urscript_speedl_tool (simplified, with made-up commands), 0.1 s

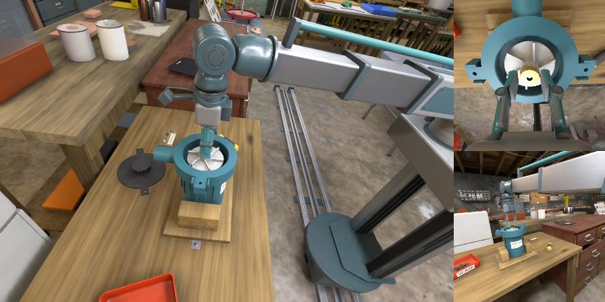R -9 367 400, 0 100 0, 6 0 100, 36. Base. Camera 607, 8 69 72, 99 -11 0

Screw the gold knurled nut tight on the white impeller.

speedl(in_tool([0.000, 0.000, 0.000, 0.00, 0.00, 0.00]), a=5)
rq_move(255)
set_base([0.000, 0.000, 0.00])
